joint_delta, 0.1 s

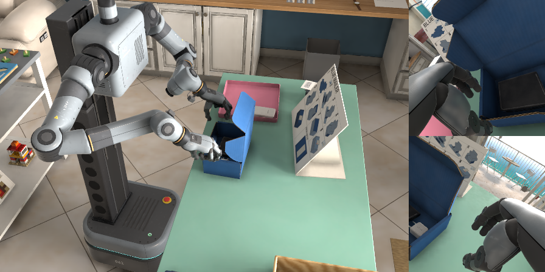R joints -9 72 -8 136 50 -49 39, 482 -246 972, 4 23 -97, 97 22 10, 44, tips 16 17 124, 26 77 125, 6 77 124, -13 40 67. L joints 23 35 -64 127 -7 -106 94, 439 72 904, 8 1 -100, -91 -40 -8, 54, tips 17 -11 124, 27 -82 125, 6 -82 125, -13 -41 67. Torso joints 692. Base. Camera 822 -1305 1985, -24 73 -64, 96 29 -2

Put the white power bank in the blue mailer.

R500500499499499500500499t500500500i500500500m500500501r500500500 L458546541515489481538499t500500500i500500500m500501500r500500499
